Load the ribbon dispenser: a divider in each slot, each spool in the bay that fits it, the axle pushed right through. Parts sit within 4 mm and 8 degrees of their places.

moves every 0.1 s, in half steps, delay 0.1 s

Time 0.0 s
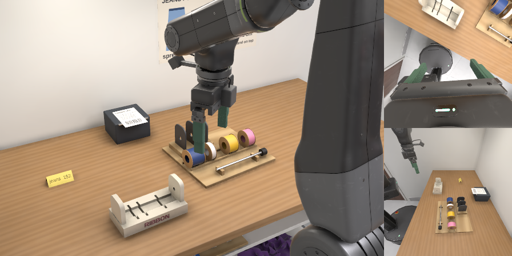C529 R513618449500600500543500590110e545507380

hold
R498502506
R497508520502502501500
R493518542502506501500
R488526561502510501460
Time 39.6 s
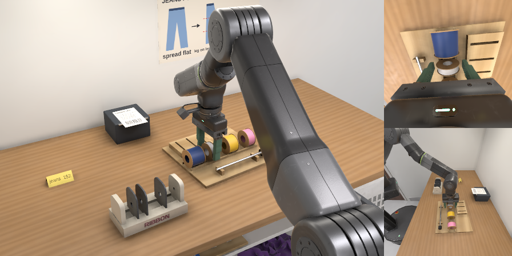C529 R515676526500600500444500583060e525562452

R500498497500500500490
R500498497500500500490
R501498498500500500490
hold
hold
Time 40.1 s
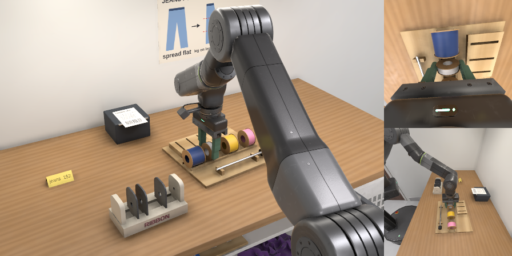C529 R515676526500600500444500583055e525562452

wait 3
R500484497
R500466497
R501444496
R499428494
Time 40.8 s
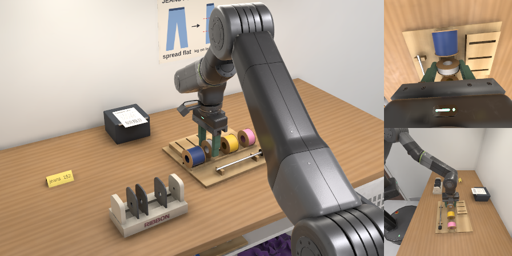C529 R515672526500600500444500583055e525560451

R492414484
R480412470
R465426448
R452446431501500498500
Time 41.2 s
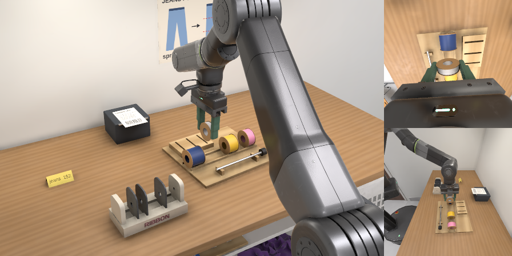C529 R513655523500600500444499583055e526549444

R447468419
R443484416500502497500
R442494415
R440496414
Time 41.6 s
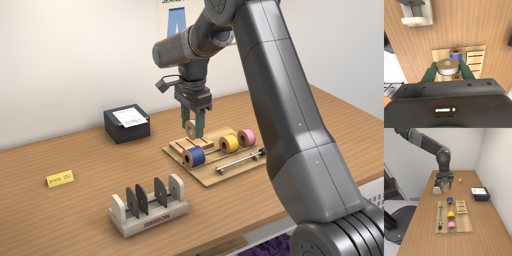C529 R501647506501600501445500583055e522538431

R441496412500500500500
R443496413
R442498415500502500500
R440498414501502498500
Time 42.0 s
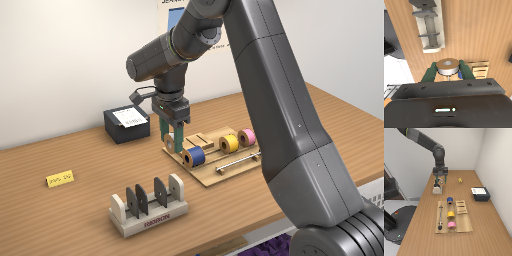C529 R488647487502600501445500583055e516531420

R440500414
R443506416
R452512428
R463518444
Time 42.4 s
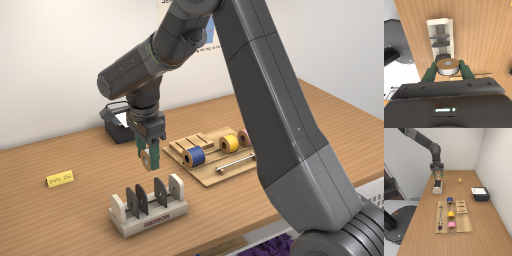C529 R475648469503600502446500584055e511528409

R477522465
R491522483
R498512493
hold
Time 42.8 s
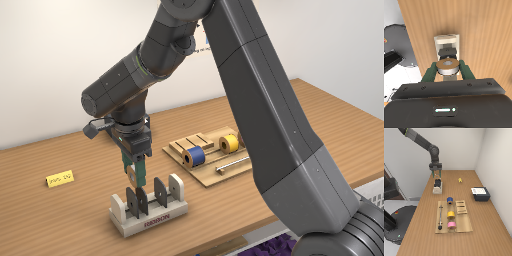C529 R469652460503600502446500584055e506529406

hold
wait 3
R503502500
R503506500500502503500
R503510500
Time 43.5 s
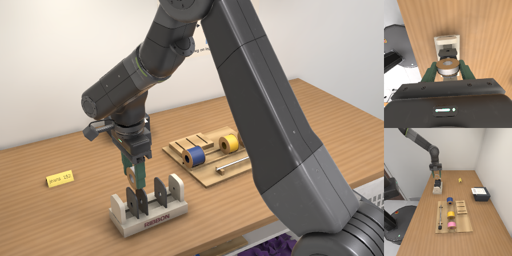C529 R469653460503600502446500584055e506529406

R501512498
R501516498
R501522498
R503524500
